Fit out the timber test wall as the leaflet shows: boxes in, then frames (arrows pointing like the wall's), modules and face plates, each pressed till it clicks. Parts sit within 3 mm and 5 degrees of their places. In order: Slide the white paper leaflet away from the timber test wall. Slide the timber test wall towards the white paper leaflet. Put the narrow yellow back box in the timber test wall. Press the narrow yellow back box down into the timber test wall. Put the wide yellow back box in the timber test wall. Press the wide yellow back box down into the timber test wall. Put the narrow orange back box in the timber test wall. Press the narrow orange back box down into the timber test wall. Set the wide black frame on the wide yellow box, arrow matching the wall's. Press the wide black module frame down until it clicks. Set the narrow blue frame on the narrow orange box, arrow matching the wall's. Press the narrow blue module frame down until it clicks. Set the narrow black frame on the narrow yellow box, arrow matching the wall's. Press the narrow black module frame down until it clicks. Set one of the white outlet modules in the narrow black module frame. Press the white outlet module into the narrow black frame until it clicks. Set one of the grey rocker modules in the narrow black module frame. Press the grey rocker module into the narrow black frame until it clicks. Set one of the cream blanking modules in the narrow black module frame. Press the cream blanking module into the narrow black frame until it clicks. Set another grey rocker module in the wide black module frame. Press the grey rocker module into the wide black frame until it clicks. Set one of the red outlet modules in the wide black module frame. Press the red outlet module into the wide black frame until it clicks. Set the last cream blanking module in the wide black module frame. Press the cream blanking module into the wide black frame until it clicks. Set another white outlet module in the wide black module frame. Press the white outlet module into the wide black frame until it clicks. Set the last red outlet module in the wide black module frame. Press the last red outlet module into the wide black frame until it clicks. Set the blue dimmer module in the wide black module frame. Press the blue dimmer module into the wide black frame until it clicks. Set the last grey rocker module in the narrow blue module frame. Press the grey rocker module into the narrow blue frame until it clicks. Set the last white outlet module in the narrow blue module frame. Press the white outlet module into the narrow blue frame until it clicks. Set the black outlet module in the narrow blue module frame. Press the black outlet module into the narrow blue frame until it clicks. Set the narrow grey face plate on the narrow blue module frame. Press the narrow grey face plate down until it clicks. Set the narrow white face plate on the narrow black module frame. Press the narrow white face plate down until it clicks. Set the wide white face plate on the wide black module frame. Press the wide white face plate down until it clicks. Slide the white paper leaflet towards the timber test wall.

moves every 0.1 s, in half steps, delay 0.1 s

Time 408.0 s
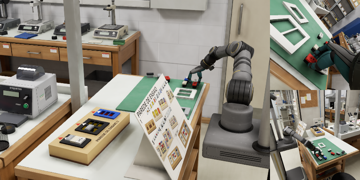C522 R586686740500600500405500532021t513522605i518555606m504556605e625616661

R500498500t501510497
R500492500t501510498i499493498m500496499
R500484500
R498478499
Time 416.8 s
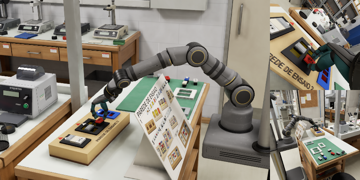C522 R460670601501600501409501542020t512523604i518555606m503555606e559600600

Rt501511497i499492497m500496498
R502498501t500500501i500497499m500497499
Rt500501501i500498501m500496500
Rt500500501i500501501m500499501
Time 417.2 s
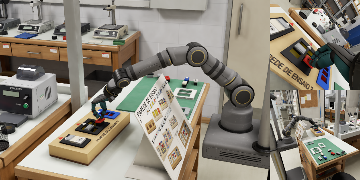C522 R460670601501600501409501542005t513531603i517547604m503550605e559600600

Rt502518493i499490496m500494498
Rt500502500i500499500m500499500
Ri500502501
R502506501
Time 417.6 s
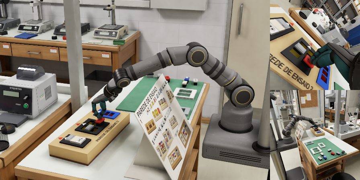C522 R460670601501600501409501542000t513535603i517546605m503546604e559600600

R502514501499500502500
R502522501
R502526501500498503500t500499500
R502530504
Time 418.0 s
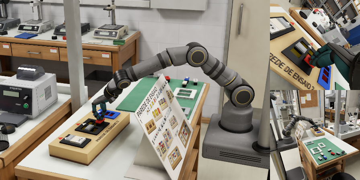C522 R460671601501600500409500542003t513531605i517547605m503547605e559600600

R502534504
R502530504i501501500
R501534506i501501501
R499534504m500501501
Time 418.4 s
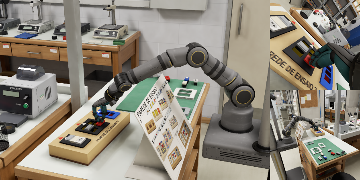C522 R460674601499600501409499541003t513531604i518547605m503547605e559601600

R500528503i500501501
R500530503
R500530503500500497500i500502501
Ri500503501m500501500
